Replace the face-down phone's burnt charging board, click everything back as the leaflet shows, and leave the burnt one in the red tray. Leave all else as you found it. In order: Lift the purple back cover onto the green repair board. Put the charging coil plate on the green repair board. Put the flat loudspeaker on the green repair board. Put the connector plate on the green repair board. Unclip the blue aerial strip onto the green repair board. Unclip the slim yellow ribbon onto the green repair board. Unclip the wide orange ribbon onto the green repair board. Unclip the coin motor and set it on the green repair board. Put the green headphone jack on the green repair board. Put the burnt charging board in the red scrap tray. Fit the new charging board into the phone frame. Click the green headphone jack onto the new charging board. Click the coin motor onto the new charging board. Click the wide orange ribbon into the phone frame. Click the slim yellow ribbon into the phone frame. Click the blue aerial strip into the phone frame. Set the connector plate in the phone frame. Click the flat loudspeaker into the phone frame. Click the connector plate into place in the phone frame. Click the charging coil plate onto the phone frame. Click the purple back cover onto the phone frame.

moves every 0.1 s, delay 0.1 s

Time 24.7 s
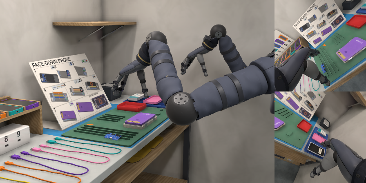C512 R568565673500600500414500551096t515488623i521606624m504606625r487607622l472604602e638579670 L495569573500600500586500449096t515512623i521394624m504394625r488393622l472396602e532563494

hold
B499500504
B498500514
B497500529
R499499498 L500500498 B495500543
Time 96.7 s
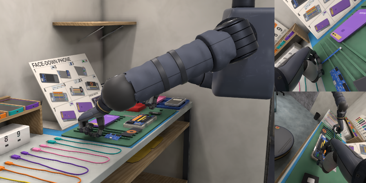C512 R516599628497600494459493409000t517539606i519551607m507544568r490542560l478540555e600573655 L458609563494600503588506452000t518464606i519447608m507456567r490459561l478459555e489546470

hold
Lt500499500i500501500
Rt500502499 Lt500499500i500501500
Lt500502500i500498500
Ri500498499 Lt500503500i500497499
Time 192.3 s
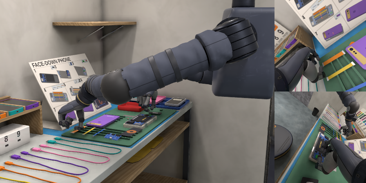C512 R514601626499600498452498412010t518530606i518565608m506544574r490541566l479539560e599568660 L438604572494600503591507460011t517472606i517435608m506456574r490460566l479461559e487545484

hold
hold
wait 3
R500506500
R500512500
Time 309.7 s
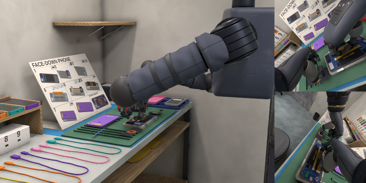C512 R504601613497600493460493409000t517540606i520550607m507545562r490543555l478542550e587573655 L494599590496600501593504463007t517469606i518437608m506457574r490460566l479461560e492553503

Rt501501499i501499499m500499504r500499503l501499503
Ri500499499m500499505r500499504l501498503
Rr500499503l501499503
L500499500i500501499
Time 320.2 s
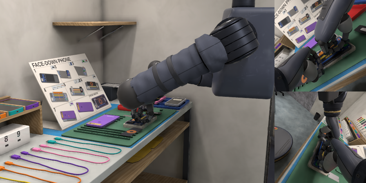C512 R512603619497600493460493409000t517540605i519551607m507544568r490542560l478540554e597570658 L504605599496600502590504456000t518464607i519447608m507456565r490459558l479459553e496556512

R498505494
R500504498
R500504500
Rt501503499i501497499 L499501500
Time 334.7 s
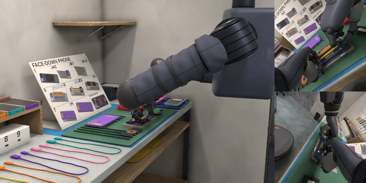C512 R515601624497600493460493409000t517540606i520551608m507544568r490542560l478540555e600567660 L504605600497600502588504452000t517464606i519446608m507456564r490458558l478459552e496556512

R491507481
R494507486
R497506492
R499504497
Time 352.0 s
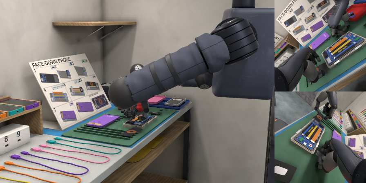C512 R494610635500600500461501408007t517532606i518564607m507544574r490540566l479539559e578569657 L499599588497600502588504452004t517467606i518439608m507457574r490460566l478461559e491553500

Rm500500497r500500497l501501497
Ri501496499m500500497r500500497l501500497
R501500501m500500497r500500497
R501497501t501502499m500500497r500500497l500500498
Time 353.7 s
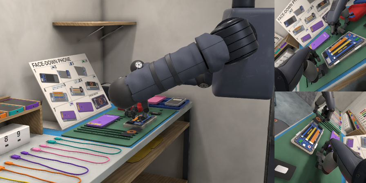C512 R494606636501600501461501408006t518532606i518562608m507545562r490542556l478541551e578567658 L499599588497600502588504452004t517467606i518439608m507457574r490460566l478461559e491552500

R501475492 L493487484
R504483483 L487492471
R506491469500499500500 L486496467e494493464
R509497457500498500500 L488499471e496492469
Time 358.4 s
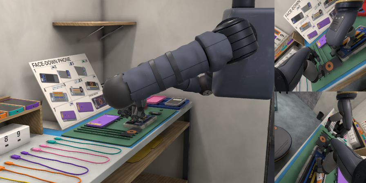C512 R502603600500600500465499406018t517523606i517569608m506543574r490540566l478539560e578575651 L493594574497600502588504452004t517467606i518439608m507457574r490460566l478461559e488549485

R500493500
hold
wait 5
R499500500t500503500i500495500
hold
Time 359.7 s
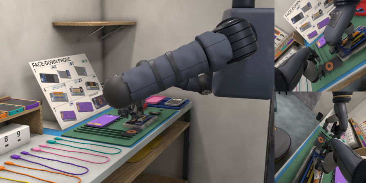C512 R501601600499600498465497406009t518529607i518562608m506543574r490540566l478539560e578575651 L493594574497600502588504452004t517467606i518439608m507457574r490460566l478461559e488549485

R496501501498500500500t499503500i500495500
R497502502498500500500t500504500i501495500
R497504502498500501500t500504500i501494500
R497505501t500504499i501494499
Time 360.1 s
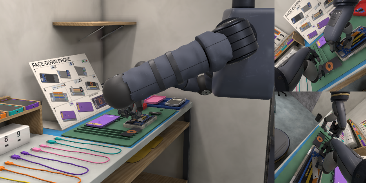C512 R499602601498600495465495407002t517533607i519556608m506543574r490540566l478539560e577575651 L493594574497600502588504452004t517467606i518439608m507457574r490460566l478461559e488549485

R498505501t500504499
R499504501499500500500
R500504500t500503500
R500505500t500503500
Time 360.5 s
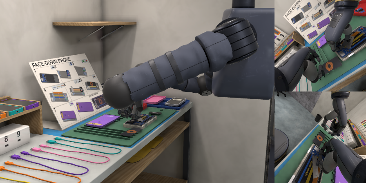C512 R498604601498600493465493407000t518537606i519551608m506543574r490540566l478539560e578575650 L493594574497600502588504452004t517467606i518439608m507457574r490460566l478461559e488549485

R500505500t500504500
R500503500t500504500
R500502499t500499500
Rt500502498i500497498m500500499r500500499l500500499
Rt501505497i501494497m500500497r500500497l501500497
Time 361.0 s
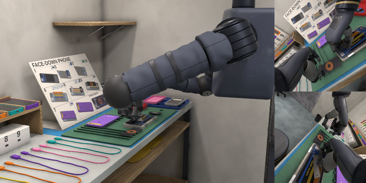C512 R498605602498600493465493407000t517540606i519552608m506543574r490540566l478539560e578576650 L493594574497600502588504452004t517467606i518439608m507457574r490460566l478461559e488549485

Rt502509495i502491495
Rt501507497i501494497m500500497r500500497l501501497
R500504500t500502500i500499500m500500497r500500497l501501497
R500506500m500500497r500500497l500500498
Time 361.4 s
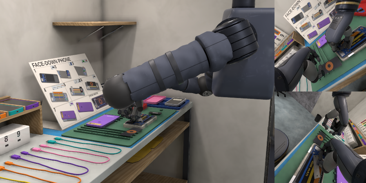C512 R498605601498600493465493407000t517540606i519550607m506543571r490540563l479540557e578576650 L493594574497600502588504452004t517467606i518439608m507457574r490460566l478461559e488549485

R500509500t500501500m500500497r500501498l500500498
R500511500t501504498i501497498
Rt501508496i501494496m500501498r500501499l500501499
Rt501508496m500501497r500501498l500501498
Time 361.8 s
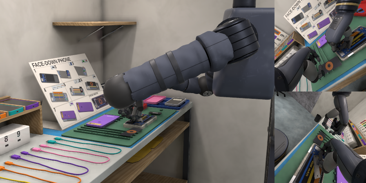C512 R498606601497600493465492407000t518539605i520550606m506544567r490541560l479540554e578576650 L493594574497600502588504452004t517467606i518439608m507457574r490460566l478461559e488549485

R500506500
R500503499t501507497i499495498m500500497r499501498l500501498
R500501499t501504498i499497499m500500497r499501498l500501498
R500499499t500499501i498502502r500501498
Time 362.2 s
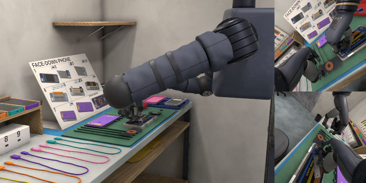C512 R498606602498600494465493407000t518540604i523549605m506544564r490542558l478541552e578576650 L493594574497600502588504452004t517467606i518439608m507457574r490460566l478461559e488549485

Ri497503502m500500501r500501499l501500500
Rt500499500m500500503r500500502l501499502
Rm500500504r500499503l500499503
Rt500503498i500497498m500500503r500499503l500499503
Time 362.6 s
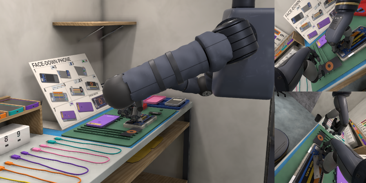C512 R498605601498600493465493407000t517539605i520551607m506544565r490542557l479541552e578576650 L493594574497600502588504452004t517467606i518439608m507457574r490460566l478461559e488549485

R500500501t501503499m500500499r500500499l500500499
R500497501t500502500i500498499m500500499r500501499l500500499
R501493500t500500501i500500501r500500499
R503492498502500500500t500496501i500505501m500500502r500500502l501500502
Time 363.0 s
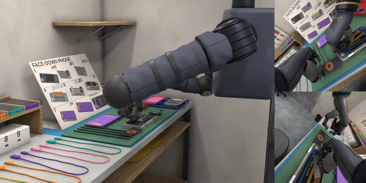C512 R498605601498600493465493407000t517539605i520551606m506544565r490542558l478541552e578576650 L493594574497600502588504452004t517467606i518439608m507457574r490460566l478461559e488549485

R506493497504500499500t500490503i499514502m500500506r500499505l500500503
R508494496505500498500t500486501i498518501m500499508r500499503l501497504
R508495497504500499500t500488501m500499507r500500502l501498504
R505496498502500499500t500494500r500500502
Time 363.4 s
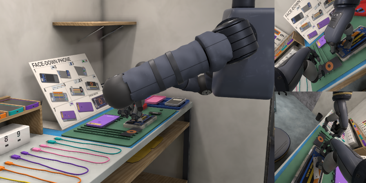C512 R500602601499600498465498406009t517530607i519564608m506544571r490541562l478540555e577575651 L493594574497600502588504452004t517467606i518439608m507457574r490460566l478461559e488549485

Rt500498500l500500502
Ri499500499r500500502
Rr500500502l500500501
Rt500501500i499499500
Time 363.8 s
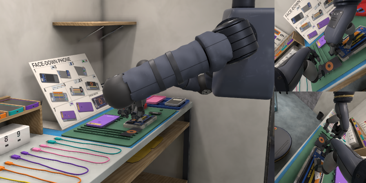C512 R502601600500600500465500406017t517524607i517570608m506543574r490541564l479538559e577574651 L493594574497600502588504452004t517467606i518439608m507457574r490460566l478461559e488549485

Ri500499500r500499501
Rr500499501
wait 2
R500493499t500498500i500502500
R501487501
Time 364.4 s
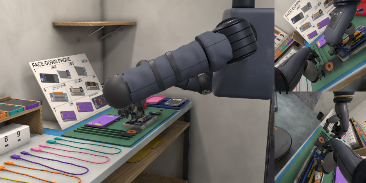C512 R502601600500600500465500406016t517525607i517569608m506543574r490540566l479539559e577574651 L493594574497600502588504452004t517467606i518439608m507457574r490460566l478461559e488549485

R503487508
R506492516
R511496530500499500500
R516499542
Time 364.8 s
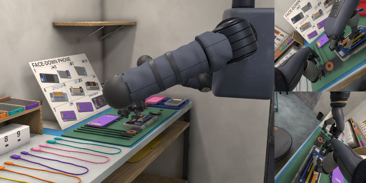C512 R503596605500600500465500406019t517523607i517571608m506543574r490540566l479539559e578572654 L493594574497600502588504452004t517467606i518439608m507457574r490460566l478461559e488549485

R518500549500499500500
R518501549
R517500548e525485513
R517501547500499500500
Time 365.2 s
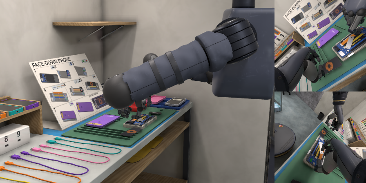C512 R512596628499600499466499406019t517523607i517571608m506543574r490540566l479539559e593564663 L493594574497600502588504452004t517467606i518439608m507457574r490460566l478461559e488549485

R516504545
R514508541
R510513529
R507517518
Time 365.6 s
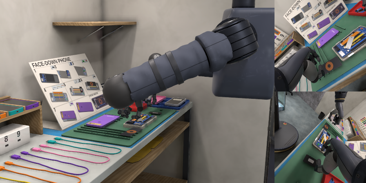C512 R517599643499600499467499406019t517523607i517571608m506543574r490540566l479539559e599559666 L493594574497600502588504452004t517467606i518439608m507457574r490460566l478461559e488549484

R503515508
R501511502
hold
hold
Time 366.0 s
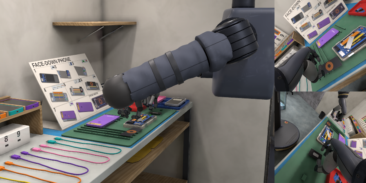C512 R518604646499600499467499406019t517523607i517571608m506543574r490540566l479539559e601560666 L493594574497600502588504452004t517467606i518439608m507457574r490460566l478461559e488549485

R500500500
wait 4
R500506499
R500511499
R500511500
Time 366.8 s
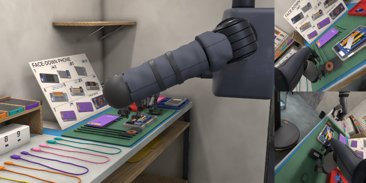C512 R518606646500600499467499406019t517523607i517571608m506543574r490540566l479539559e601560665 L493594574497600502588504452004t517467606i518439608m507457574r490460566l478461559e488549485

R500507500
R500504499
hold
R500501500
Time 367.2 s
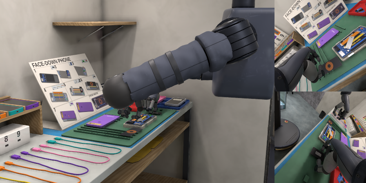C512 R518609646499600499467499406019t517523607i517571608m506543574r490540566l479539559e601562664 L493594574497600502588504452004t517467606i518439608m507457574r490460566l478461559e488549485

Rt500505500i500496500
R500500500i500495500
Ri500495500
Rt500500499i500499500
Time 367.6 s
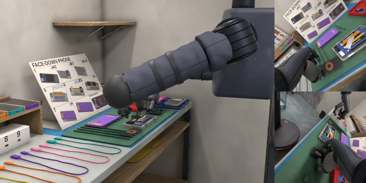C512 R518609646499600499467499406014t517527607i517567608m506543574r490540566l479539559e601562664 L493594574497600502588504452004t517467606i518439608m507457574r490460566l478461559e488549485

Ri500498499m500500499r500500499
Rt500503498i501496498m500500497r500500497l500501498
Rt500503499l501500497
Rt500504499m500500497r500500497l501501497
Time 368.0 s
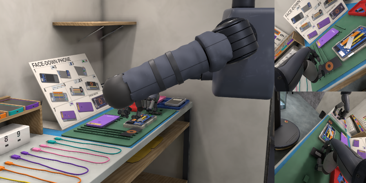C512 R518609646499600499467499406013t517527606i518566607m506543572r490540564l479539558e601562664 L493594574497600502588504452004t517467606i518439608m507457574r490460566l478461559e488549485

Ri500496499m500500497r500500497l501501498
Rm500500497r500500497l500500498
Rt501503500m500500497l500500498
Rm500500497r500501498l500501498
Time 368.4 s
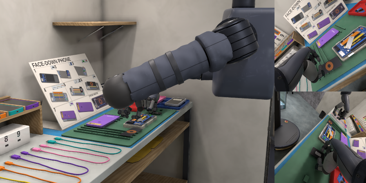C512 R518609646499600500467499406011t517528606i518565607m506543568r491540560l479539554e601562664 L493594574497600502588504452004t517467606i518439608m507457574r490460566l478461559e488549485

hold
hold
Rm500501499r499501499
R500500500
R500498500
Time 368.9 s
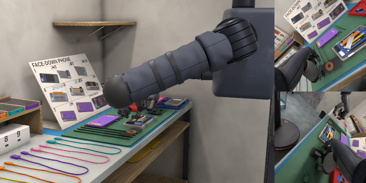C512 R518608646499600500467499406012t517528606i517565607m506544566r490542559l479541553e601561664 L493594574497600502588504452004t517467606i518439608m507457574r490460566l478461559e488549485

R500496500
R500494500
R500492500
R500491500
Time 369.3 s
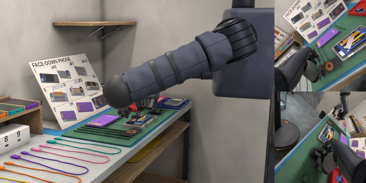C512 R518607646500600499467499406012t518528607i518565607m506544566r490542559l479541553e601561665 L493594574497600502588504452004t517467606i518439608m507457574r490460566l478461559e488549485

hold
R500498500
hold
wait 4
R500488500
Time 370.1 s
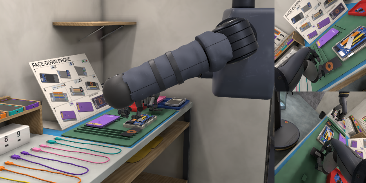C512 R518605646499600499467499406012t518528607i518565607m506544566r490542559l479541553e601560665 L493594574497600502588504452004t517467606i518439608m507457574r490460566l478461559e488549485

R499478499
R497478494
R493485486500501500500
R487492476500503500500
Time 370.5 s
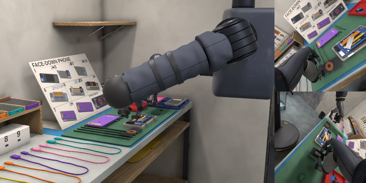C512 R518598646499600500467499406012t518528607i518565607m506544566r490542559l479541553e600558667 L493594574497600502588504452004t517467606i518439608m507457574r490460566l478461559e488549485

R482498468500504500500
R480504466500504501500
R482508468500504501500
R487513477500503501500
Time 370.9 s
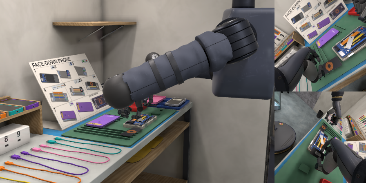C512 R511597634499600500462500407012t518528607i518565607m506544566r490542559l479541553e594563664 L493594574497600502588504452004t517467606i518439608m507457574r490460566l478461559e488549485

R493516486
R497515494
R499511499
R500506500
